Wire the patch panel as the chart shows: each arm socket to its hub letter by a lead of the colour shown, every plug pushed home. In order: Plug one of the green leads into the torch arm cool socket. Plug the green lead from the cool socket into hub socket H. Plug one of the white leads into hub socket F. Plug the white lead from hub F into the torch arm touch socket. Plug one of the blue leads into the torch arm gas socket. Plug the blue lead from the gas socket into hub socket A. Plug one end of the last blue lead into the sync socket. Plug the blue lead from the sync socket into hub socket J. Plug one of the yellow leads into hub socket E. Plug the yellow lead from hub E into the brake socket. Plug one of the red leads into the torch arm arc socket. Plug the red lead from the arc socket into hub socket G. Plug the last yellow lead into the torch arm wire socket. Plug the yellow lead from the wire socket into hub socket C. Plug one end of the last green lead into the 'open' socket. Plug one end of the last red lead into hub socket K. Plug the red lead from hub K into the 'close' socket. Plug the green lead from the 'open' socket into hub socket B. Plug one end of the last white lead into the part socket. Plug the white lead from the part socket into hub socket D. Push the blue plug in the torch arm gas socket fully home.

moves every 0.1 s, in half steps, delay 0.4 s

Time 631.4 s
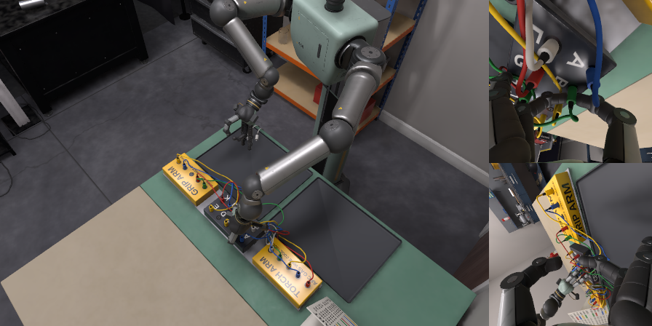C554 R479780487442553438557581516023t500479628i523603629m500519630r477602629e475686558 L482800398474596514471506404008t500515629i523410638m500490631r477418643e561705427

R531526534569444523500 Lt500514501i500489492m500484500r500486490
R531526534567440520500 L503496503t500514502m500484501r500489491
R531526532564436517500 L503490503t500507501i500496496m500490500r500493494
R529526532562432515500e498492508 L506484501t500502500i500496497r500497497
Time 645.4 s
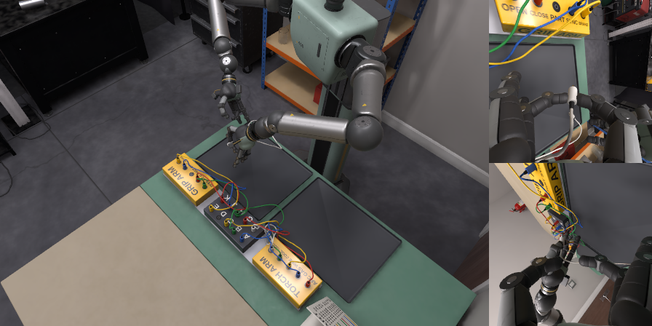C554 R479774507504550413556571543023t500479628i523602629m500520630r477600632e461715641 L476781479447580530448442563008t500516629i523418644m500490631r477422645e576697422

L448496477524436467500
L448498477524434469500
L448498477522434470500t500483489i500501500m500528476
L448496477519434472500t500481487m500529477
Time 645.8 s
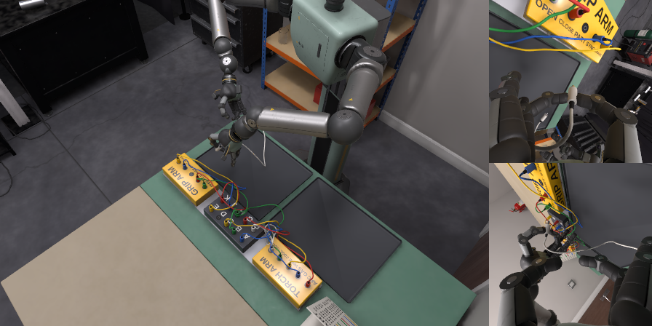C554 R479774507504550413556571543023t500479628i523602629m500520630r477600632e461715641 L464780474456586526414451517008t500516629i523418644m500490631r477422645e562695428

L448496477517434471500
L448496477515434473500i500503501
L449504480512434474500
L453520481510440476500
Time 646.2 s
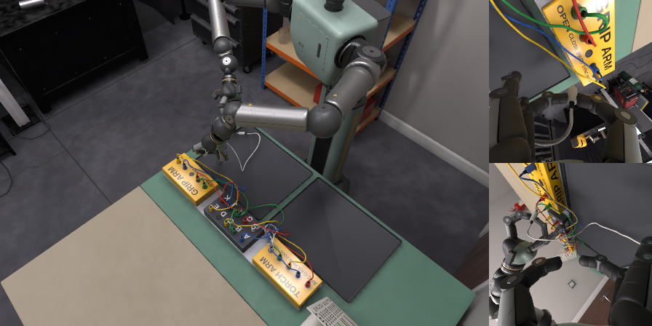C554 R479774507504550413556571543023t500479628i523602629m500520630r477600632e461715641 L452780468466592521410475464008t500516629i523420644m500490631r477422645e548696436

R502498500 L469544484506456483500
L482560490502472490500
L494554492501484496500
L497536495500490498500
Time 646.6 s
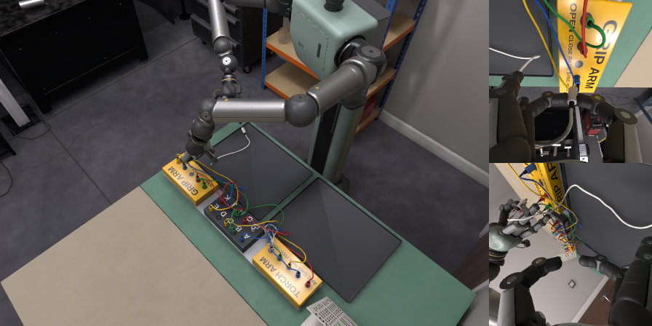C554 R479774507504550413556571543023t500479628i523602629m500520630r477600632e461715641 L441782464476596517435498424008t500516629i523422645m500490631r477423645e532699450

L501516496
hold
hold
hold
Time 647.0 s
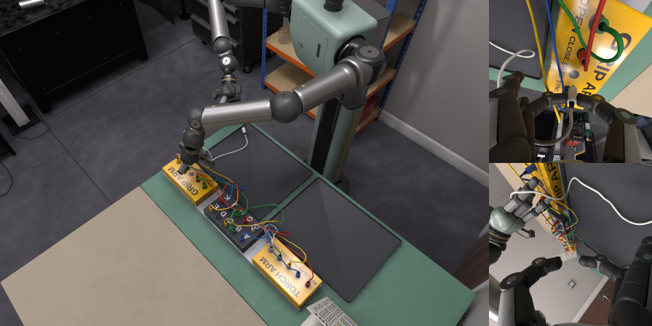C554 R479774507504550413556571543023t500479628i523602629m500520630r477600632e461715641 L438794462479597516447503415008t500516629i523422645m500490631r477423645e526706458

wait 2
R504498499 L506498499
hold
R502498499
hold
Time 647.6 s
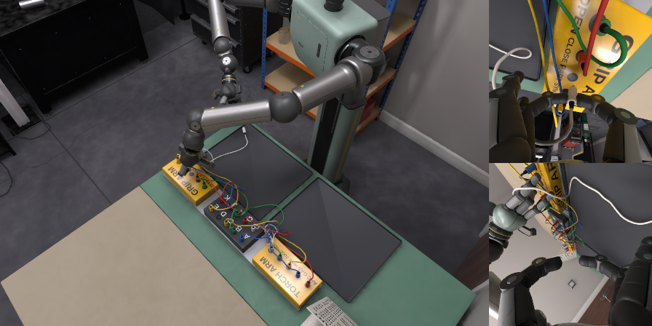C554 R479774507504550413556571543023t500479628i523602629m500520630r477600632e462715641 L438794462479597516447502415008t500516629i523422645m500490631r477423645e526707458

hold
L509506498501500496500
L511514496502500492500
L508514500501500494500
L506512501
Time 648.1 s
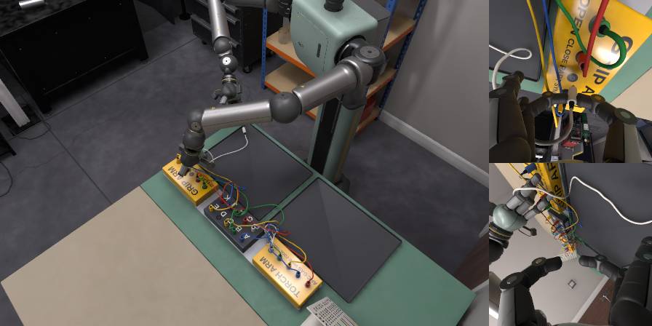C554 R479774507504550413556571543023t500479628i523602629m500520630r477600632e461715641 L438794462479597516447502415008t500516629i523422645m500490631r477423645e526707458

L506510501
L503508503
L504508501
L504508501
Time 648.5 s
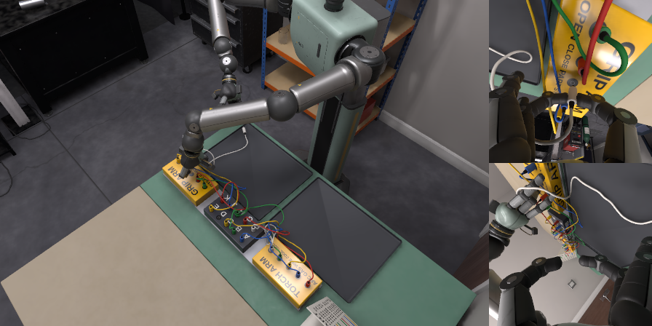C554 R479774507504550413556571543023t500479628i523602629m500520630r477600632e461715641 L439797462483597516448505415008t500516629i523422645m500490631r477423645e524709461

R502500499
L504506499
hold
hold
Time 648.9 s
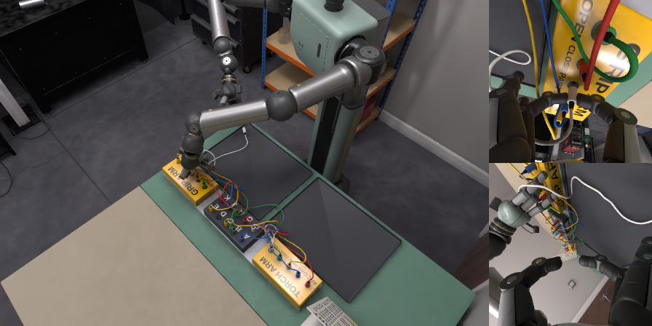C554 R479774507504550413556571543023t500479628i523602629m500520630r477600632e461715641 L439799462483597516448505415008t500516629i523422645m500490631r477423645e523710462

hold
hold
hold
L504508501
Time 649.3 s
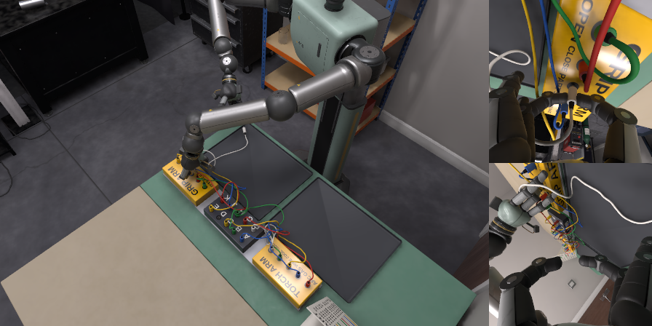C554 R479774507504550413556571543023t500479628i523602629m500520630r477600632e461715641 L439799462483597516448505415008t500516629i523422645m500490631r477423645e523710462

L506514499
L506520499
L506524499
L506524499500500498500
hold
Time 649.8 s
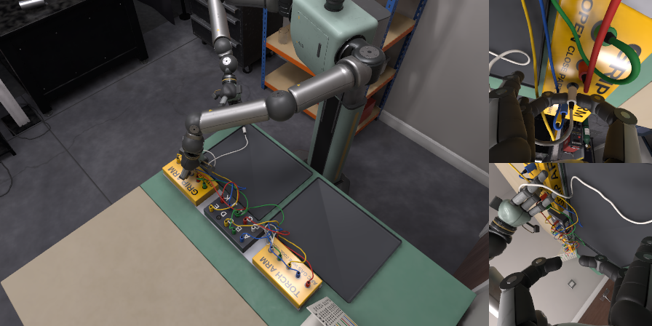C554 R479774507504550413556571543023t500479628i523602629m500520630r477600632e461715641 L438799462483597516448505415008t500515628i523422645m500490631r477423645e523710463

L506506499
L506498499
L506496499
hold
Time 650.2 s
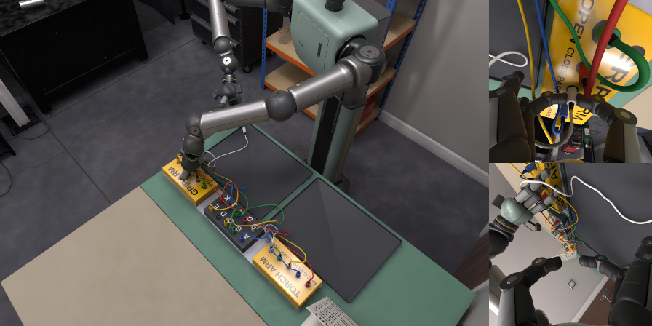C554 R479774507504550413556571543023t500479628i523602629m500520630r477600632e461715640 L439801462483597516448505415008t500515628i523422645m500490630r477423645e522711464

hold
hold
R508512510514504491500e493482486 Lt500481488
R514526518529510482500e488472472 Lt500488492i500494497m500520485r500493496
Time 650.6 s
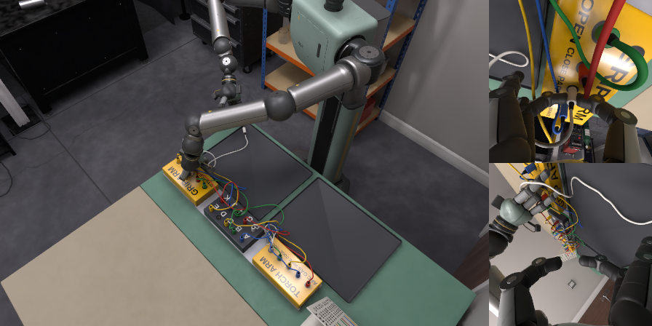C554 R479774507504550413556571543023t500479628i523602629m500520630r477600632e461715641 L439801462483597516447505415008t500515628i523422645m500490631r477423645e523711463

R520534521541518477500e483468453 Lt500501498i500483491m500501495r500483490
R523542526547522474500e479458435 Lt500511501i500482489m500486499r500483490
R522544530551526475500 Lt500513502i500485490m500483500r500487491
R522544530551530477500 Lt500513502i500494495m500483501r500489491
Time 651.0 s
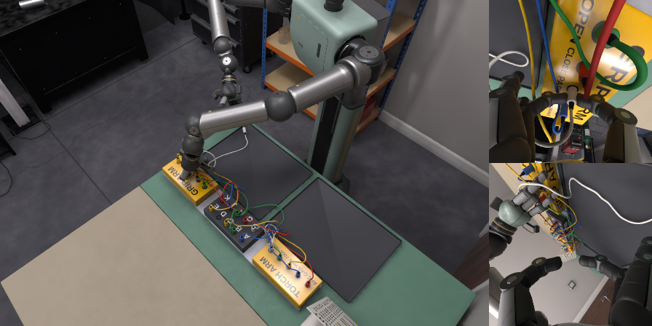C554 R480776508504556417560565547023t500479628i523602629m500520630r477600632e460712638 L439801462483597516448505415008t500515629i523422645m500490631r477422645e523711463

R524544530552532480500 L508494500t500506501i500495496m500493501
R524544530554532482500 L511484498t500502500i500495496r500495496
R524544530553534486500 L514464493496500501500t500499499i500496496m500501500
R524544530552536490500 L516448485491500502500m500501500r500499499
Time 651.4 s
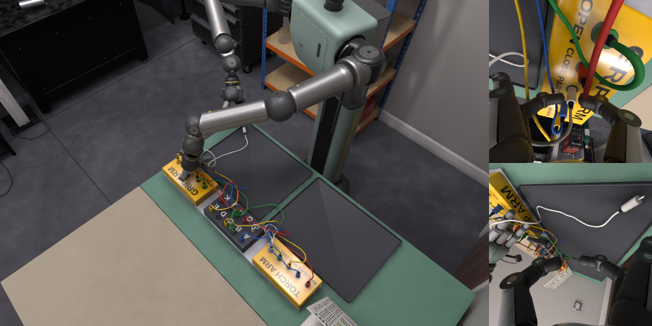C554 R484786515505580440578534552023t500479628i523602629m500520630r477600632e456704623 L439800461483597516448505415029t500525629i523404635m500478630r477405635e523711463

R523540526547532495500 L513436472483500502500i500497497
R519534523540526497500 L507432463477500501500
R512524517529520499500 L501432463473500500500i500496496
R509516513518514500500 L497438468473500502500i500496496
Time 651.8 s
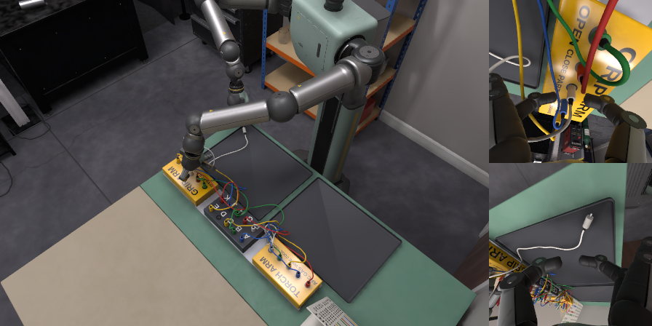C554 R488796522505596474593505537023t500479628i523602629m500520630r477600632e456701601 L440795460483597514448503415037t500528629i523400631m500473631r477398629e526706457

R504508507510506500500 L500462484e495472513
R503502505
R502498500500500500500 L502498500498500500500
hold
